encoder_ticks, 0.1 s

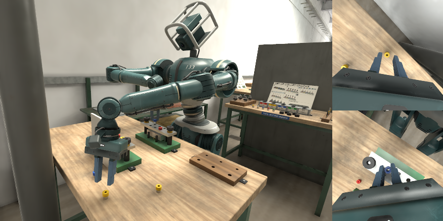R joints 88 15 -94 118 -76 97 59, 254 -43 123, -25 -24 -94, -71 71 1, 18. L joints 89 17 -107 43 -87 72 -122, 657 208 71, 15 9 -99, 50 -87 0, 31. Torso joints 433. Base. Camera 854 651 402, -68 -69 -25, -72 69 5
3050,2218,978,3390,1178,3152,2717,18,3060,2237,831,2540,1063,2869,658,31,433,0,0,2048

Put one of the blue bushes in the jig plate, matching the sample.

3050,2217,978,3390,1179,3153,2717,0,3058,2234,831,2535,1063,2868,657,31,433,0,0,2048
